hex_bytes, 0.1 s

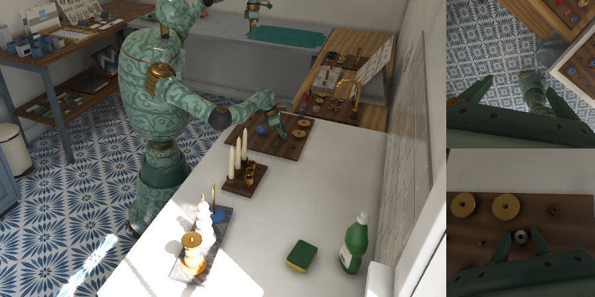R 282 918 1386, 49 87 -6, -12 0 -99, 41. L 158 631 1915, 1 100 0, 1 0 -100, 110. Base. Camera 945, 0 59 81, 100 -1 0

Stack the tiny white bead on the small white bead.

800800800800800800CDE800800800800800800000800800800
